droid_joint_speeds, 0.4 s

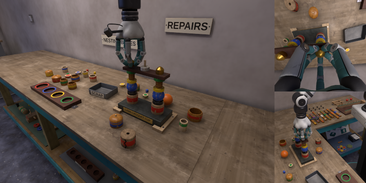R joints -8 28 103 -1 49 -33, 589 71 220, 0 -1 -100, 75 66 -1, 21, tips 0 -19 146, 18 -6 146, 11 15 146, -11 15 147, -18 -5 146. Torso joints 786. Base. Camera 232 -396 387, 57 69 -45, 77 -64 -1

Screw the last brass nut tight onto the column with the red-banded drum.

[0.00, 0.01, -0.02, 0.01, 0.02, 1.98, 0.96, 0.000, 0.000, 0.000, 0.000, 0.000, 0.000, 0.000, 0.000, 0.000, 0.000, 0.000, 0.000, 0.000, 0.000, 0.000, 0.000, 0.000, 0.000, 0.000]
